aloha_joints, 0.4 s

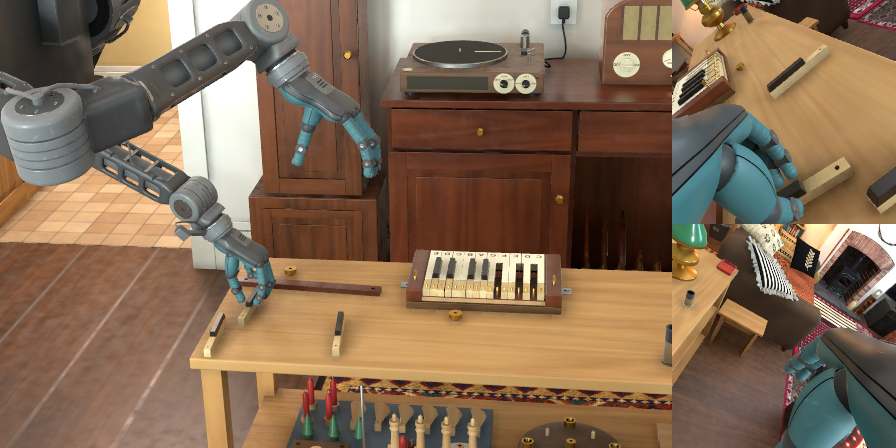R joints 82 31 -75 101 -129 87 -113, 587 -61 465, 0 0 -100, 100 0 0, 96, tips 15 -12 123, 21 106 124, 4 106 125, -13 107 122. L joints -45 12 0 114 -4 -33 21, 263 286 32, 1 -1 -100, -99 -12 0, 18, tips 15 -30 125, 23 -63 125, 7 -63 125, -10 -40 66. Torso joints 513. Base. Camera 1133 -1503 1019, -33 86 -39, 94 34 -4
[-0.779, 0.213, -0.004, 1.997, -0.062, -0.581, 0.366, 0.19, 0.015, -0.030, 0.125, 0.023, -0.063, 0.125, 0.007, -0.063, 0.125, -0.010, -0.040, 0.066, 1.428, 0.533, -1.315, 1.770, -2.257, 1.525, -1.978, 1.00, 0.015, -0.012, 0.123, 0.021, 0.106, 0.124, 0.004, 0.106, 0.125, -0.013, 0.107, 0.122, 0.513, 0.000, 0.000, 0.000]

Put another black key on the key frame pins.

[-0.770, 0.221, -0.015, 1.977, -0.085, -0.572, 0.391, 0.05, 0.015, -0.035, 0.125, 0.023, -0.056, 0.126, 0.007, -0.058, 0.125, -0.010, -0.040, 0.066, 1.426, 0.534, -1.316, 1.771, -2.258, 1.523, -1.977, 1.00, 0.015, -0.012, 0.123, 0.021, 0.106, 0.124, 0.004, 0.106, 0.125, -0.013, 0.107, 0.122, 0.514, 0.000, 0.000, 0.000]
